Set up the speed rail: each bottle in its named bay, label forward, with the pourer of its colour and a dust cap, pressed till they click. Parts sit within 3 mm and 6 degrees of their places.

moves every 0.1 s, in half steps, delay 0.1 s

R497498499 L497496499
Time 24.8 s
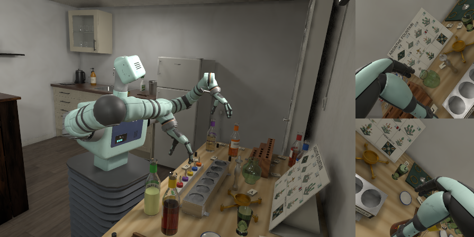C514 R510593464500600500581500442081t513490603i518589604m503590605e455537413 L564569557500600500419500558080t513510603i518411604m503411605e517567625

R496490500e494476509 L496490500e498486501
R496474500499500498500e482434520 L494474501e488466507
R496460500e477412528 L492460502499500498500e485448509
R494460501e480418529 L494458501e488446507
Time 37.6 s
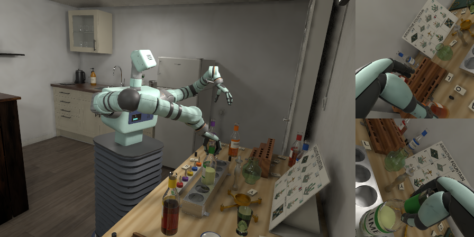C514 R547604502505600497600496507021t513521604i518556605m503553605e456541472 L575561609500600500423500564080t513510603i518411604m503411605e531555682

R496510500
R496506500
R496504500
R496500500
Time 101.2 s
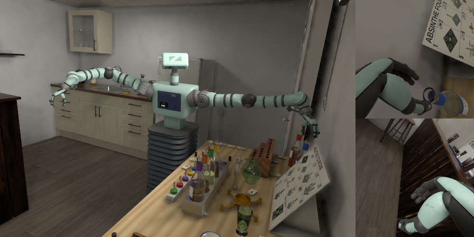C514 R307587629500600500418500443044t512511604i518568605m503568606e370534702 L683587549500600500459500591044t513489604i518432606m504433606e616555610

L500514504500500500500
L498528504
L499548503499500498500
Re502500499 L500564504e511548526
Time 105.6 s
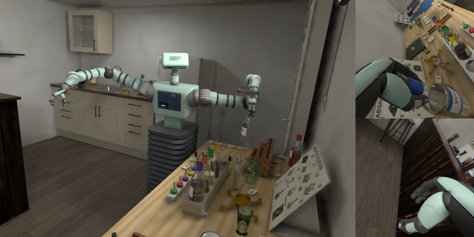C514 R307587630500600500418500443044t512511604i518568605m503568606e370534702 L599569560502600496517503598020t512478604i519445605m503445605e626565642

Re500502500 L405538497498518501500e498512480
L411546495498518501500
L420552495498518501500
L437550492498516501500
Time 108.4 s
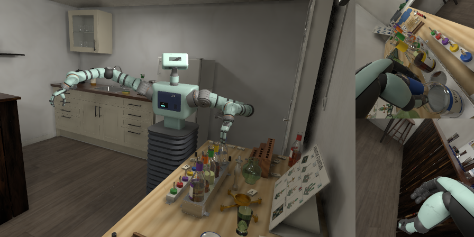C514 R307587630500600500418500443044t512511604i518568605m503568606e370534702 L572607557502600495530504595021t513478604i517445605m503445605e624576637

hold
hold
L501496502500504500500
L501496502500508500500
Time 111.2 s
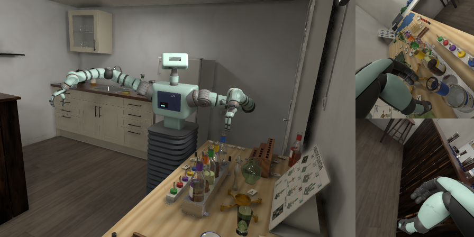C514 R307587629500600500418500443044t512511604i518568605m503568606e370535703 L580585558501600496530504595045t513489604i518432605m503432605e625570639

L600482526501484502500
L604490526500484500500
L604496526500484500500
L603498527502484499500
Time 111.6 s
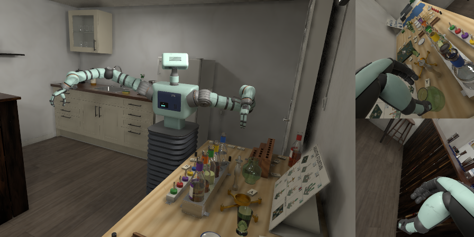C514 R307587630500600500418500443044t512511604i518568605m503568606e370535702 L602583564500600496518504598045t513489604i518432605m503432605e625575650

L603500527502484499500
L604500529502482499500e495518526
L605500530502482499500
L603502531500484500500
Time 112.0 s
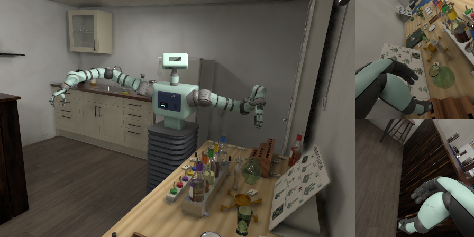C514 R307587630500600500418500443044t512511604i518568605m503568606e370535702 L625583570500600497506503600045t513489604i518432605m503432605e624578656

L603502531500484500500
L603504531502482499500
L602502530502482499500
L602504530502484499500
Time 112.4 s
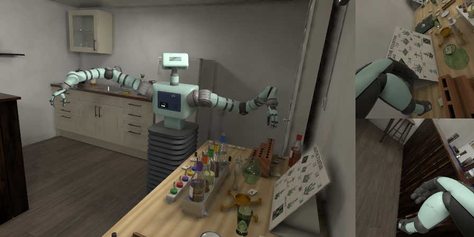C514 R307587630500600500418500443044t512511604i518568605m503568606e370535702 L647584576499600497494503600045t513489604i518432605m503432605e624578658

L602504530502484499500e503498482
L603506531502484499500
L602506530502482499500
L604506529503482498500
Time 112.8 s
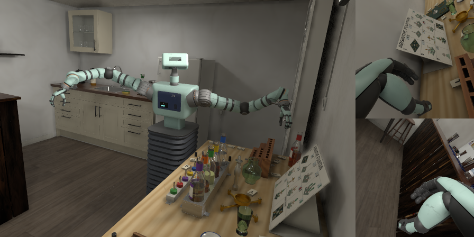C514 R307587630500600500418500443044t512511604i518568605m503568606e370535702 L669585583498600498482502598045t513489604i518432605m503432605e625576654

L601506528502484496500
L594506525502484496500
L584506524501486497500
L562504518501488497500
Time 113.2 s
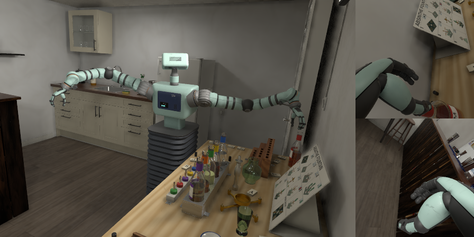C514 R307587630500600500418500443044t512511604i518568605m503568606e370535702 L690587588498600499471501596045t513489604i518432605m503432605e626567644

L539502511502492496500
L520500506
hold
hold
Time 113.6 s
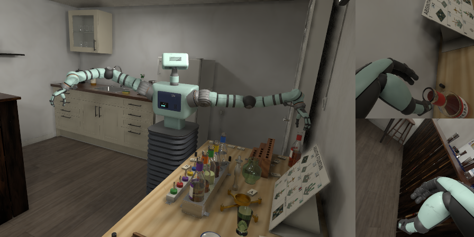C514 R307587630500600500418500443044t512511604i518568605m503568606e370535702 L695588590499600500468500595045t513489604i518432605m503432605e626562640

hold
L501510502
L499528503
L499548503
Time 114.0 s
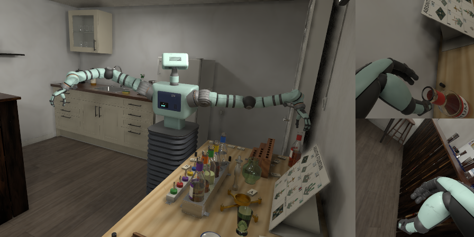C514 R307587630500600500418500443044t512511604i518568605m503568606e370535702 L695591590500600500468500595045t513489604i518432605m503432605e626565640

L499562503
L499564503
L501558502t500497500i500503500m500503500
L501544502t500495500i500505500m500505500
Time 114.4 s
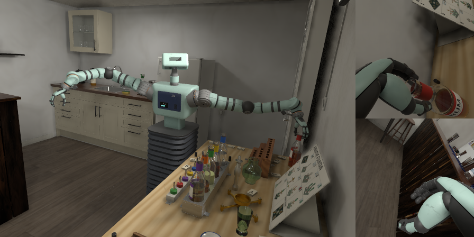C514 R307587630500600500418500443044t512511604i518568605m503568606e370535702 L695605590500600500468500595044t513489604i518433605m503432605e625574642

L498528501t500495500m500505500
L498512501t500496500i500505500m500505500
Lt500496500i500504500m500505500
L499496503t500496500i500504500m500505500
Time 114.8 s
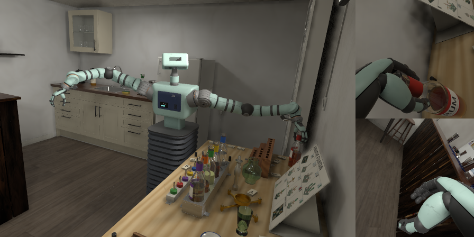C514 R307587630500600500418500443044t512511604i518568605m503568606e370535702 L695609590500600500468500595032t513484604i518439605m503439605e625576642

Lt500496500i500504500m500505500
Lt500496500i500504500m500505500
Lt500496500i500504500m500501500
Lt500498500i500501500m500501500
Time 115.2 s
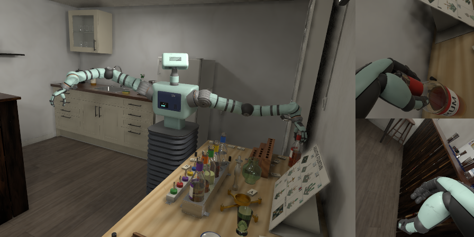C514 R307587630500600500418500443044t512511604i518568605m503568606e370535702 L695609590500600500468500595025t513480605i518442605m503443606e625576642

Lt500490498i500505499m500504499
Lt501483495i500510497m500507497
Lt501487497i500508498m500506498
Lt501487497i499509498m501508498
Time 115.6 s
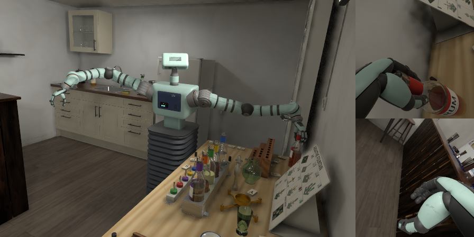C514 R307587630500600500418500443044t512511604i518568605m503568606e370535702 L695609590500600500468500595022t513478604i518443605m503442606e625576642

Li499509498
L499496503
L501490502t501485496i500510498m500509497
L501486502t501486496i500508498m500508497
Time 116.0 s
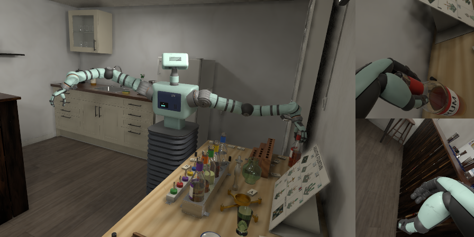C514 R307587630500600500418500443044t512511604i518568605m503568606e370535702 L695609590500600500468500595022t513479604i518444605m503444606e625576642

L499482503t501485496i500508498
L496474498t501483495i499509497
L490462492500498500500t502481494i499511496m501507497
L483450480500496500500t502480494m501508497
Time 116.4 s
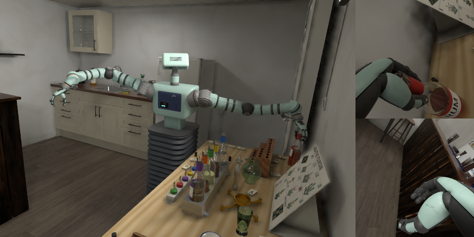C514 R308587630500600500418500443044t512511604i518568605m503568606e370535702 L695605589500600500467500595021t513478604i518445605m503445606e625575642

L474436464499494498500
L466430451499494498500
L458428441500494500500
L453426437500492500500
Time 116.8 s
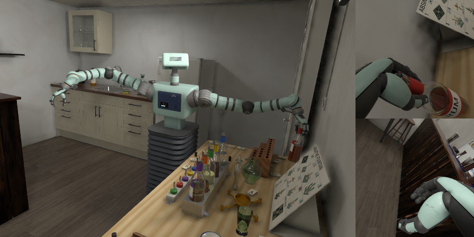C514 R308587630500600500418500443044t512511604i518568605m503568606e370535702 L688592578501600500463500593021t513478605i518445605m504444606e626571641

L449424435499492498500
L446428434499494498500
L446430437500494500500
L442430439500492500500
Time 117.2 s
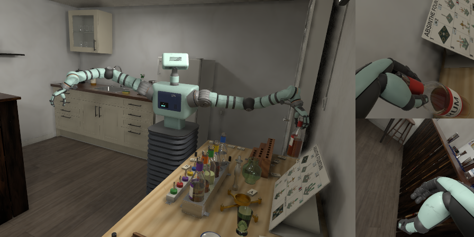C514 R307587629500600500418500443044t512511604i518568605m503568606e370535702 L677577563502600500458500591021t513478605i518445605m504444606e625564636

L441432440499492498500
L439432441497494499500
L435432443498494501500
L432436445500492500500
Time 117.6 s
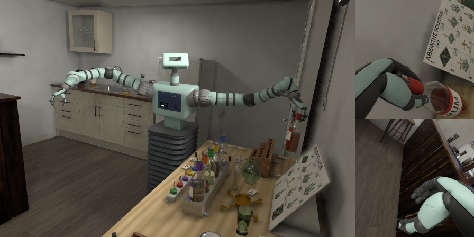C514 R307587629500600500418500443044t512511604i518568605m503568606e370535702 L664564550502600500453501588021t513478605i518445605m504444606e623555628

L428440446499492498500
L421446450499492498500
L415454456499492498500
L409464461499494498500
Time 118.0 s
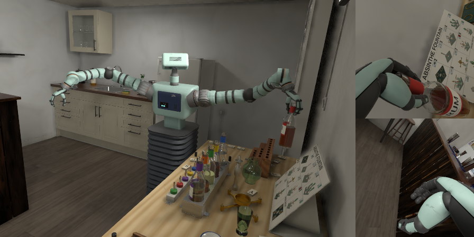C514 R307587629500600500418500443044t512511604i518568605m503568606e370535703 L647554537503600500447502585021t513478605i518445605m504444606e619547620

L403476467498494501500
L398490475498494501500
L396502483500492500500
L397512492500492500500
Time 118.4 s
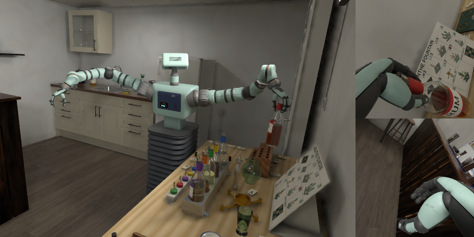C514 R307587629500600500418500443044t512511604i518568605m503568606e370535703 L625553531504600500443502582021t513478605i518445605m504444606e617543616

L398522498500492500500
L402532503500494500500
L405538508498494501500
L409544513498492501500
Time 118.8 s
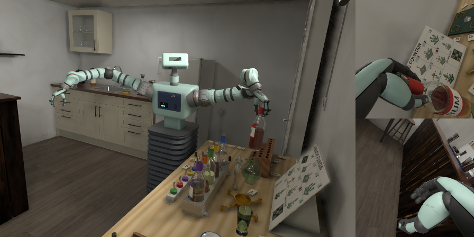C514 R307587629500600500418500443044t512511604i518568605m503568606e370535703 L600562531505600499438504578021t513478605i518445605m504444606e615542615

L411546514500492500500
L413550518501492502500
L414554519501492502500
L419554521500494500500
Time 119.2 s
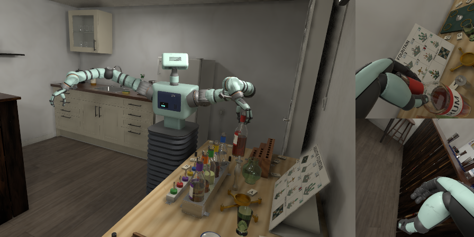C514 R307587629500600500418500443044t512511604i518568605m503568606e370535703 L583574533505600500434504575021t513478605i518445605m504444606e612539610

L422554521500494500500
L431550521500492500500
L441540519e466478471
L458530516498496501500e473480479
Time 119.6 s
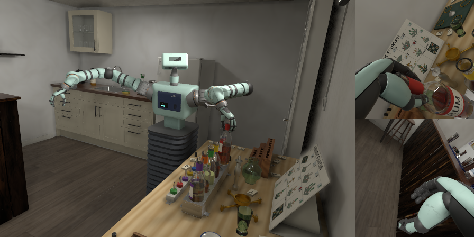C514 R307587629500600500418500443044t512511604i518568605m503568606e370535703 L568586537506600500430504572021t513478605i518445605m504445606e605535604

L472518512
L485508509501498502500
hold
hold
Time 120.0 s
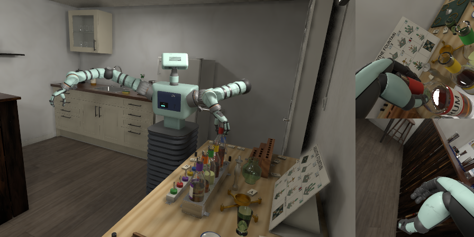C514 R307587630500600500418500443044t512511604i518568605m503568606e370535703 L563590539506600500429504570020t513478605i518444605m504445606e603533602

hold
hold
L501500502500504500500
L501506502500506500500
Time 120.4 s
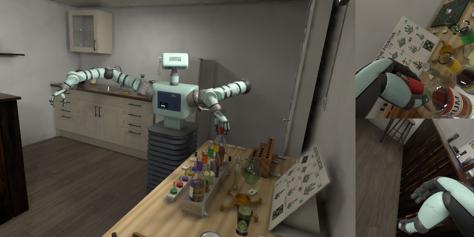C514 R307587630500600500418500443044t512511604i518568605m503568606e370535703 L563590539506600500430504571021t513478605i518445605m504445606e603533602

L502508503
L500512504500502500500
L499516503
L501520502
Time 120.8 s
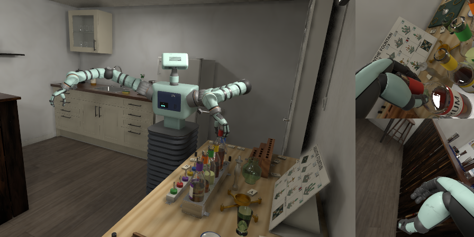C514 R307587630500600500418500443044t512511604i518568605m503568606e370535703 L563594539506600500431504573021t513478605i518444605m504445606e603534601

L501530502
L502538503e484492489
L502534503e482488490
L501524502
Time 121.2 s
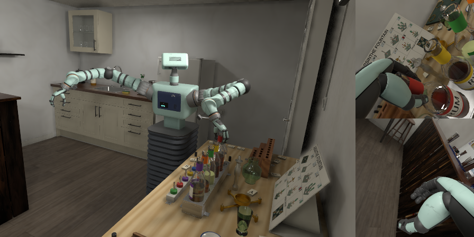C514 R307587629500600500418500443044t512511604i518568605m503568606e370535703 L564603539506600500431504573021t513478605i518444605m504445606e600532599

L499514503
L500508504
L502506503
L501504502
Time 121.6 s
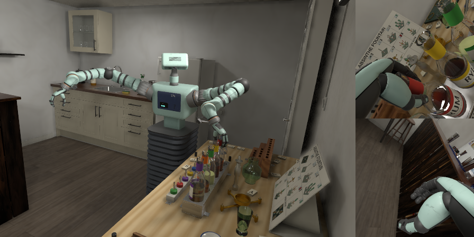C514 R307587630500600500418500443044t512511604i518568605m503568606e370535703 L564607539506600500431504573021t513478605i518444605m504445606e599532598

L501500502
hold
hold
L502498503t501490497i500505498m500504498
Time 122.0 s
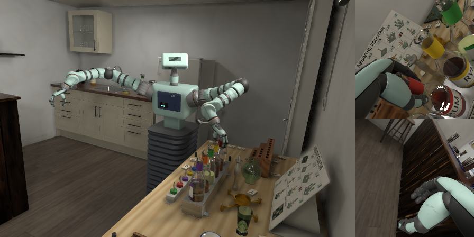C514 R307587630500600500418500443044t512511604i518568605m503568606e370535703 L564607539506600500431504573021t513478605i518445605m504444606e598532598

Lt501500500i500501500m500501500
Lt500501500i500499500m500499500
L501498502t500502500i500499500m500498500
Lt500502500i500498500m500497500
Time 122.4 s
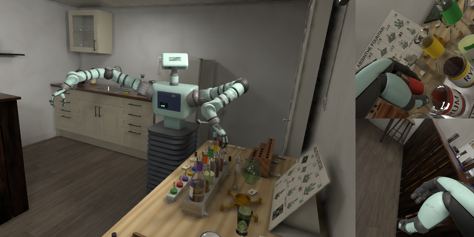C514 R307587630500600500418500443044t512511604i518568605m503568606e370535703 L563607539506600500431504573024t514480605i518442605m503443606e598532598

Lt500503500i500498500m500497500
Lt500507500i499491500m500491500
Lt499508500i499488500m500491500
Li499492500
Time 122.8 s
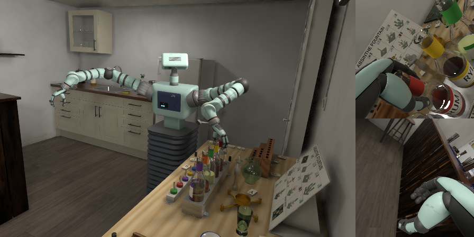C514 R307587630500600500418500443044t512511604i518568605m503568606e370535703 L564607539506600500431504573038t513486605i518434605m503435606e598532598

Li500498500
hold
hold
hold
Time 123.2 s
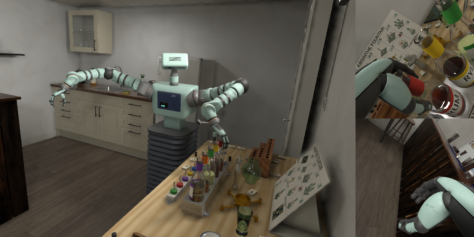C514 R307587630500600500418500443044t512511604i518568605m503568606e370535703 L563607539506600500431504573044t513489605i518432605m503432606e598532598

hold
hold
hold
L504498502
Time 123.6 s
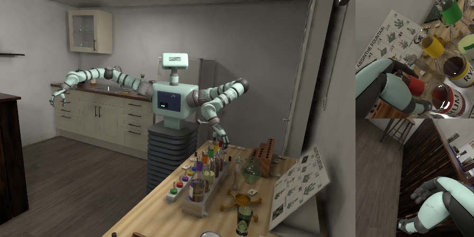C514 R307587630500600500418500443044t512511604i518568605m503568606e370535703 L563607539506600500431504573044t513489605i518432605m503432606e598532598

hold
hold
hold
L501484502
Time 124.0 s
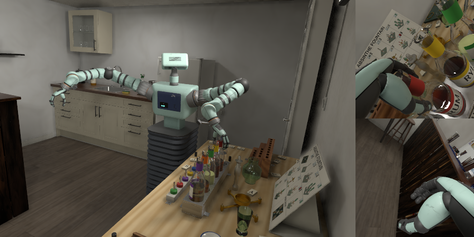C514 R307587630500600500418500443044t512511604i518568605m503568606e370535703 L564608539506600500431504573044t513489605i518432605m503432606e599532598

L501468502
L501446502
L502430503
L505424509
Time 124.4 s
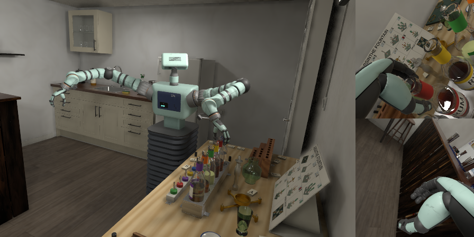C514 R307587630500600500418500443044t512511604i518568605m503568606e370535703 L564597539506600500431504573044t513489605i518432605m503432606e602532601

L508424516499500503500
L518422534500500504500
L529420548500500504500
L534428552500500504500
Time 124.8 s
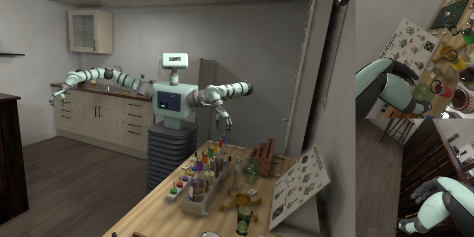C514 R307587630500600500418500443044t512511604i518568605m503568606e370535703 L567580546502600499431502573044t513489605i518432605m503432606e611539608

L533438550e532536530
L524454539501500502500
L514472527
L506486513
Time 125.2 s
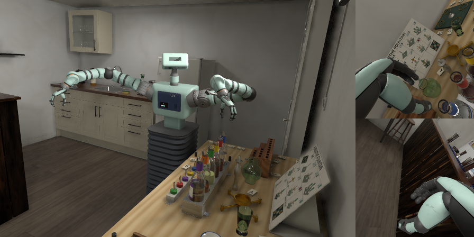C514 R307587630500600500418500443044t512511604i518568605m503568606e370535703 L572570554500600499432501573044t513489605i518432605m503432606e616546613

L503494505
hold
hold
hold
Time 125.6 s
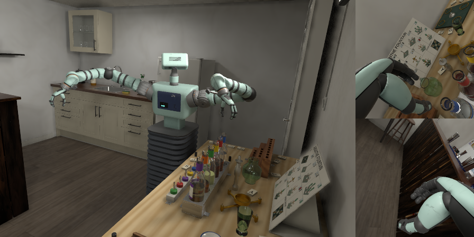C514 R307587630500600500418500443044t512511604i518568605m503568606e370535703 L572570554500600500432501573044t513489605i518432605m503432606e616546613

B502498504
B505495513
B509492523
B513489531
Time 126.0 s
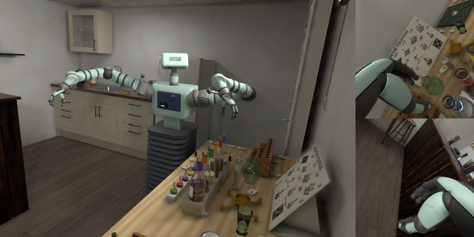C514 R307587622500600500420500440044t512511604i518568605m503568606e366535696 L575570556500600500429500570044t513489605i518432605m503432606e615546616

B517486539
B521483548
B524480555
B526478561
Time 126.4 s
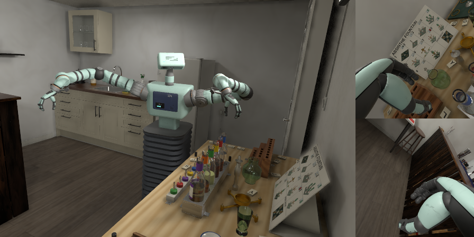C514 R307587590500600500429500429044t512511604i518568605m503568606e355535672 L581570563500600500420500560044t513489605i518432605m503432606e613546628

B529477567
B531475572
B533474576
B534473578
